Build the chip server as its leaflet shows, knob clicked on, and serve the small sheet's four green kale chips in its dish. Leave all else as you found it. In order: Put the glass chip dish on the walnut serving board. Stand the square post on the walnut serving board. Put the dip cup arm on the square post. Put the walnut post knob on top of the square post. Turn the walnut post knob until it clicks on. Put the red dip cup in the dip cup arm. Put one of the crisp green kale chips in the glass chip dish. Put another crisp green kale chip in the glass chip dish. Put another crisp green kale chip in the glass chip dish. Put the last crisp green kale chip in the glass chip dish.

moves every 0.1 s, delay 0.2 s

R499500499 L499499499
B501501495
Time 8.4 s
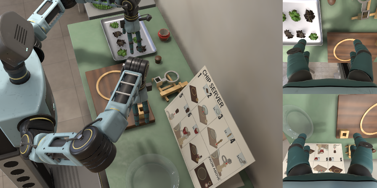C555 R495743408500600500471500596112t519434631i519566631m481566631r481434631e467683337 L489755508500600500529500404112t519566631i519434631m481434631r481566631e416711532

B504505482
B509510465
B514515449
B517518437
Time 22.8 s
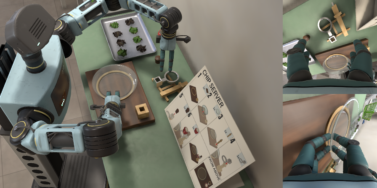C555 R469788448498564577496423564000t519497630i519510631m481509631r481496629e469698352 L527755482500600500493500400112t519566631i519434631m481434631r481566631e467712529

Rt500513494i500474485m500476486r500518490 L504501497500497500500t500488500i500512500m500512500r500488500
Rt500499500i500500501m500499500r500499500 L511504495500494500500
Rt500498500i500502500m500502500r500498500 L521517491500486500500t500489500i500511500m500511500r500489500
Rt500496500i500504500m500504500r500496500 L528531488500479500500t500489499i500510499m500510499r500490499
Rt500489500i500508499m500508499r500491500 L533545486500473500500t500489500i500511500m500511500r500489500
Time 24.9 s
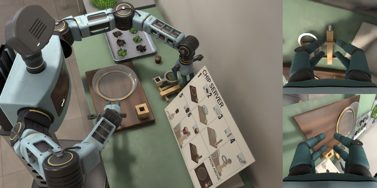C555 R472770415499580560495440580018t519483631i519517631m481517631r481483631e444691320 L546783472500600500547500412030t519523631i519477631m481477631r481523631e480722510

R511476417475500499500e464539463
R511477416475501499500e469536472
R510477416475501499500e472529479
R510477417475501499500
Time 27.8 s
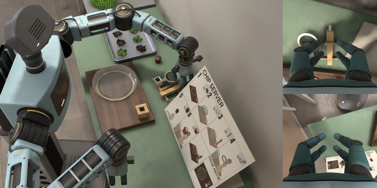C555 R480752347500600501495499600018t519483631i519517631m481517631r481483631e420711302 L546785472500600500547500412031t519524631i519476631m481476631r481524631e480723510

L499522501
L498514501
L498508501
hold
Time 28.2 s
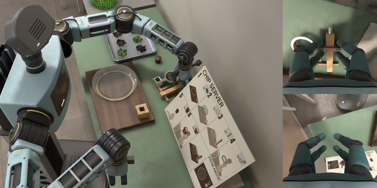C555 R480752348500600501495499600018t519483631i519517631m481517631r481483631e420711302 L546793472500600500547500412031t519524631i519476631m481476631r481524631e480727510

hold
hold
Lt500494500i500506500m500506500r500494500
Lt500495499i500505499m500505499r500496499
Lt500487496i500520493m500520493r500481493
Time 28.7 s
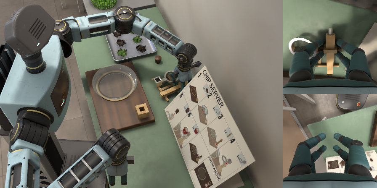C555 R480752348500600501495499600018t519483631i519517631m481517631r481483631e420711302 L546794472500600500547500412030t519523631i519477631m481477631r481523631e480727510

Lt500495500i500505500m500505500r500495500
Lt500500501i500499501m500499501r500501501
Lt500491497i500514495m500514495r500486495
Lt500480490i500531483m500531483r500469483
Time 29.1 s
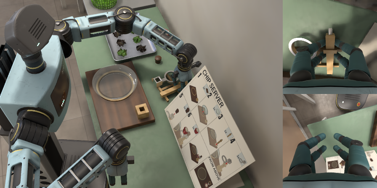C555 R480752348500600501495499600018t519483631i519517631m481517631r481483631e420711302 L546794472500600500547500412018t519517631i519483631m481483631r481517631e480727510

Lt500473484i500540472m500540472r500460472
L499497500r500461473
L499488500t500475486r500462474
L499476500
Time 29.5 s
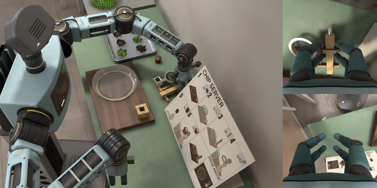C555 R480752348500600501495499600018t519483631i519517631m481517631r481483631e420711302 L546794472500600500547500412013t519514629i519485630m481485630r481515629e480727510

L497464499496504499500
L493456497492509497500
L488455494486517494500
L484458492482522491500
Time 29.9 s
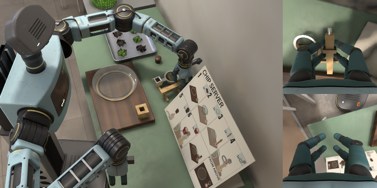C555 R480752347500600501495499600018t519483631i519517631m481517631r481483631e420711302 L546785471501600498544498410013t519514629i519485630m481485630r481515629e479724512

L481462489479526488500e477494539
L478465487478527486500
L477468485478527484500
L475470484478527483500
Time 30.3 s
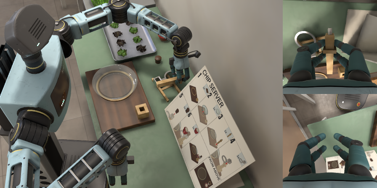C555 R480752348500600501495499600018t519483631i519517631m481517631r481483631e420711302 L541773468508597477520476405013t519514629i519485630m481485630r481515629e473721524

L474472483479527481500
L473473482479526479500
L473474481480525477500
L472476481480524476500
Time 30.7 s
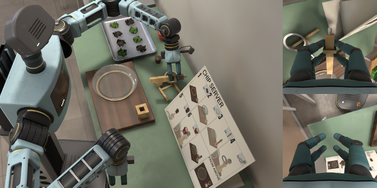C555 R480752348500600501495499600018t519483631i519517631m481517631r481483631e420711302 L535765463515589456491457410013t519514629i519485630m481485630r481515629e467722532

L472477480481522475500
L471479480481521473500
L470480479481519472500
L470481478482518471500
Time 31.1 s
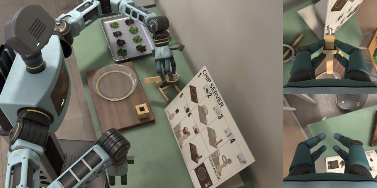C555 R480752348500600501495499600018t519483631i519517631m481517631r481483631e420711302 L526757456522570433454447429013t519514629i519485630m481485630r481515629e455727542

L469482477482516469500
L468484476483515468500
L468486476483513467500
L468488476484512467500
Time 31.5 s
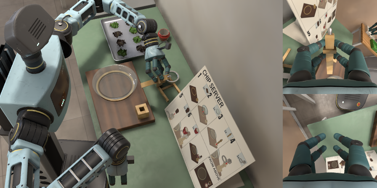C555 R480752348500600501495499600018t519483631i519517631m481517631r481483631e420711302 L517751449527548417427454450013t519514629i519485630m481485630r481515629e446730547

L468492476484510466500
L469496476484507466500
L472502478486505469500
L475507481488503472500t500476487i500539472
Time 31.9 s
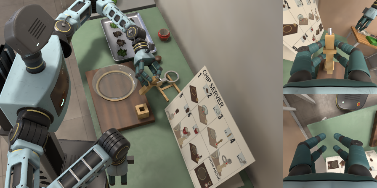C555 R480752348500600501495499600018t519483631i519517631m481517631r481483631e420711302 L507747441529522407409476466013t519514629i519485630m481485630r481515629e440733550

L480512485490502477500
L485517489493500483500
L490518494495500490500
L495514498
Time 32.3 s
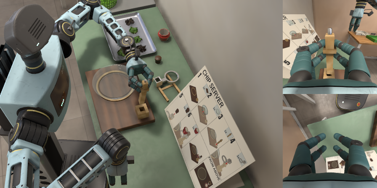C555 R480752348500600501495499600018t519483631i519517631m481517631r481483631e420711302 L500750435529503404404496471013t519514629i519485630m481485630r481515629e437745548

hold
hold
hold
hold
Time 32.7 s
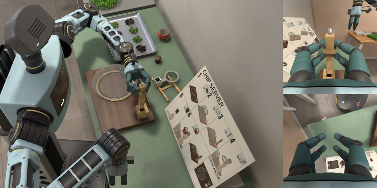C555 R480752348500600501495499600018t519483631i519517631m481517631r481483631e420711302 L499753435530500405405499470013t519514629i519485630m481485630r481515629e434752546

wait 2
L499504500501498499500
L499508500501497498500
L499511500501497498500
L499513500
L499514500
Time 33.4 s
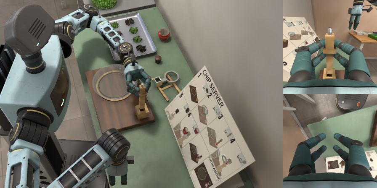C555 R480752348500600500495500600018t519483631i519517631m481517631r481483631e420711302 L499755435531500405405501469013t519514629i519485630m481485630r481515629e433754546

L499516500
L499519500
L499522501
L499523500
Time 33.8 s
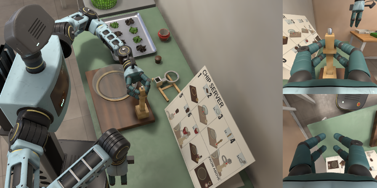C555 R480752348500600501495499600018t519483631i519517631m481517631r481483631e420711302 L499759434532500405405501468013t519514629i519485630m481485630r481515629e431758544

L499522501
L499516500
hold
L499504500
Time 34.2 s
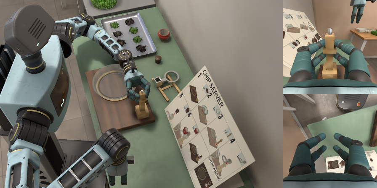C555 R480752348500600500495499600018t519483631i519517631m481517631r481483631e420711302 L500765434532500405405502468013t519514629i519485630m481485630r481515629e428764542

hold
L499501501
Lt500477488m500539472
Lt500482492i500532481m500531481r500470483
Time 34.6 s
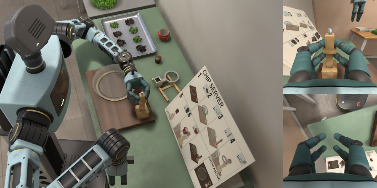C555 R480752348500600501495499600018t519483631i519517631m481517631r481483631e420711302 L500767434532500405405502468013t519514629i519485630m481485630r481515629e427766540

Lt500494498i500512495m500512495r500489496
Lt500501500i500499500m500499500r500501500
Lt500503500i500497500m500497500r500503500
Lt500504500i500495500m500495500r500505500
Lt500518500i500481500m500481500r500518500
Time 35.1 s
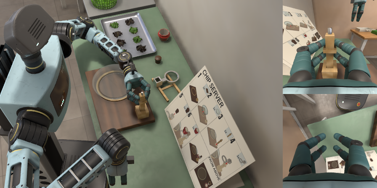C555 R480752348500600500495499600018t519483631i519517631m481517631r481483631e420711302 L500767435532500405405502468017t519516630i519483630m481484630r481517630e427766540

Lt500530501i500470500m500470500r500530500
Lt500525501i500475501m500474501r500525501
Li500484500m500484500
hold
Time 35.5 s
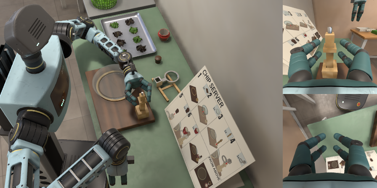C555 R480752348500600500495500600018t519483631i519517631m481517631r481483631e420711302 L500768435533500405405501467067t519542631i519459631m481460631r481540631e427766540

hold
Lt500501500
L498500502r500501500
L495499510e487504498
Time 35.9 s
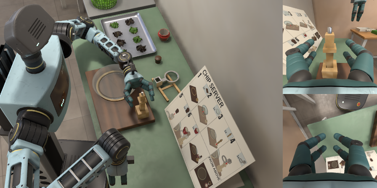C555 R480752348500600500495499600018t519483631i519517631m481517631r481483631e420711302 L500768435533500405405501468077t519546631i519453631m481454631r481546631e427766540

L492499521e475505499
L491497532501500502500e468502501
L493497540502500505500e469497504
L500497540506499514500e485481514
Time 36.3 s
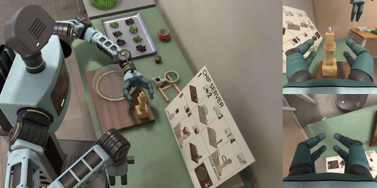C555 R480752348500600501495499600018t519483631i519517631m481517631r481483631e420711302 L498767439533501405405501467077t519547631i519453631m481454631r481547631e421767540

L508498536510498523500e505460525
L515500530513497531500
L519501527514495534500
L521502526515492535500
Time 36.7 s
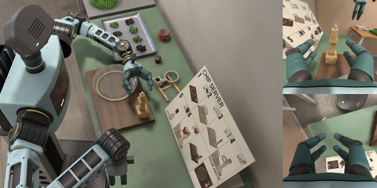C555 R480752348500600501495499600018t519483631i519517631m481517631r481483631e420711302 L500767450532515406407486466077t519547631i519453631m481454631r481547631e420758546

L522502527515490535500
L522503527516488534500
L522504526516486533500
L522505525517484532500
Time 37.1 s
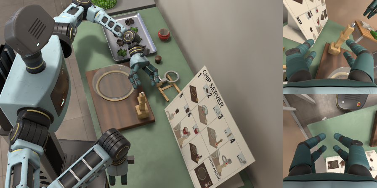C555 R480752348500600500495500600018t519483631i519517631m481517631r481483631e420711302 L506769458529541413420460455077t519547631i519453631m481454631r481547631e429742551

L522506525517482532500
L523506524518480531500
L523506523518479530500
L523506522519478528500
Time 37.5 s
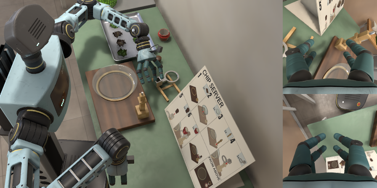C555 R480752348500600500495500600018t519483631i519517631m481517631r481483631e420711302 L512771465525561425441448438077t519547631i519453631m481454631r481547631e434742550

L523507521519477526500
L523508521520476524500
L522508520520475523500
L522509520521473522500
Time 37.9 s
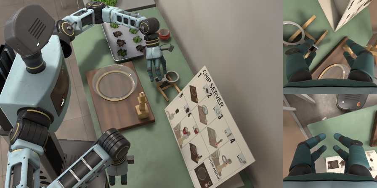C555 R480752348500600500495500600018t519483631i519517631m481517631r481483631e420711302 L521774473518583447478451416077t519547631i519453631m481453631r481547631e448746543

L522510519521473520500e538493474
L522511519522472518500
L521512518522472516500
L520513517522473513500
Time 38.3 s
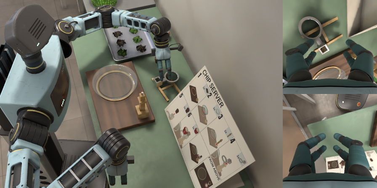C555 R480752348500600500495500600018t519483631i519517631m481517631r481483631e420711302 L527777479511594467508466406078t519547631i519453631m481453631r481547631e457746537

L519514516521475511500
L516516514517480508500
L513516511512486505500
L507513507507492502500
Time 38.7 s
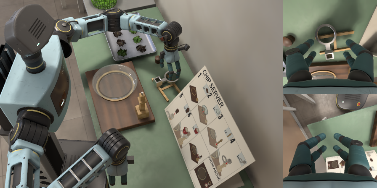C555 R480752348500600500495500600018t519483631i519517631m481517631r481483631e420711302 L533781485503600491538491408078t519547631i519453631m481453631r481547631e466743529

L503508504
hold
hold
L499500500500500500500
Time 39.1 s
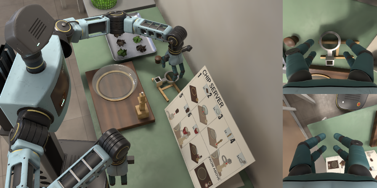C555 R480752348500600500495500600018t519483631i519517631m481517631r481483631e420711302 L536785487500600500547500412078t519547631i519453631m481453631r481547631e470743524

L499500500
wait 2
L499506500
L500513500
L500521500
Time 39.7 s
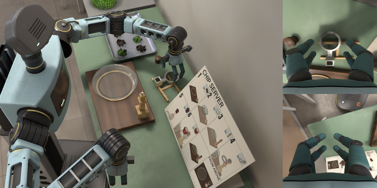C555 R480752348500600500495499600018t519483631i519517631m481517631r481483631e420711302 L536785487500600500547500412078t519547631i519453631m481453631r481547631e470743524

L500524500
L499523500
L499520500
L499513500
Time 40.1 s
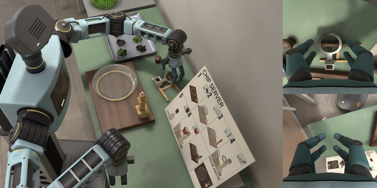C555 R480752348500600501495499600018t519483631i519517631m481517631r481483631e420711302 L536791487500600500547500412078t519547631i519453631m481453631r481547631e469746524

hold
hold
L498501500500500501500
hold
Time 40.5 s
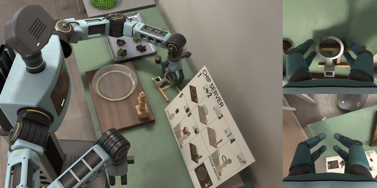C555 R480752348500600500495500600018t519483631i519517631m481517631r481483631e420711302 L537795487500600500547500412078t519547631i519453631m481453631r481547631e469747524

hold
hold
Lt500494500i500506500m500506500r500494500
Lt500487500i500513500m500512500r500488500
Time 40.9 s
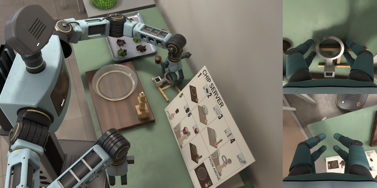C555 R480752348500600501495499600018t519483631i519517631m481517631r481483631e420711302 L536795487499600500547501412078t519547631i519453631m481453631r481547631e469747523

Lm500512500
Lt500488500i500512500m500512500r500488500
Lt500495499r500493499
Lt500482496i500528494m500527494r500475494
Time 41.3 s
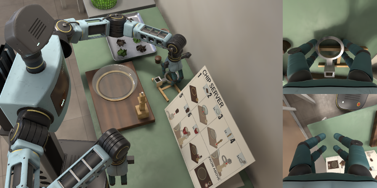C555 R480752348500600500495500600018t519483631i519517631m481517631r481483631e420711302 L536795487499600500547501412060t519537631i519461631m481462631r481538631e469747523

Lt500471492i500545484m500543485r500458485
Lt500467490i500549479m500548480r500454481
L499497501
L499488501t499469490
L499476500500499499500
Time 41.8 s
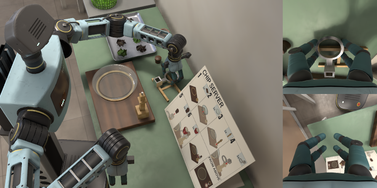C555 R480752348500600500495500600018t519483631i519517631m481517631r481483631e420711302 L536795487499600500547501412055t520535630i519463631m481464631r481535631e469747523

L497461498500494499500
L495450495500487500500
L491448492500477500500e507480500
L488451488500470500500e506475502
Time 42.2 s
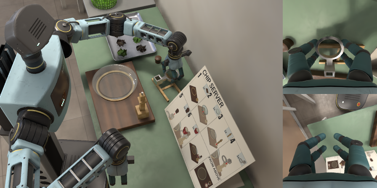C555 R480752348500600500495500600018t519483631i519517631m481517631r481483631e420711302 L536790487500600500548500412055t520535630i519464631m481464631r481535631e470745524

L485457485500465500500e504473504
L483461482500463501500e504471503
L481465480500462501500e502473503
L479467478500461501500e502472502
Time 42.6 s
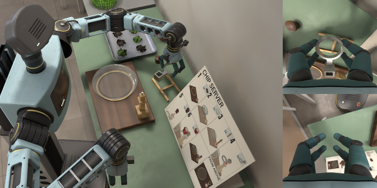C555 R480752348500600500495500600018t519483631i519517631m481517631r481483631e420711302 L533774483500600500573500432055t520535630i519464631m481464631r481535631e471736525

L478470477500461501500e501472502
L477472477500461501500e502471501
L476474476499461501500e501474499
L476475475499461501500e501474498
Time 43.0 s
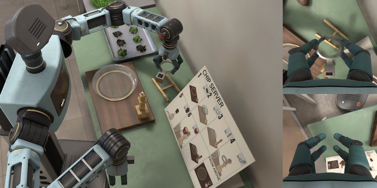C555 R480752348500600500495500600018t519483631i519517631m481517631r481483631e420711302 L527764477500600501594500466055t520535630i519464631m481464631r481535631e472728526

L475476474499461501500e502478496
L474477473500461501500e503476493
L473478472500461501500e503476492
L473478471500461500500
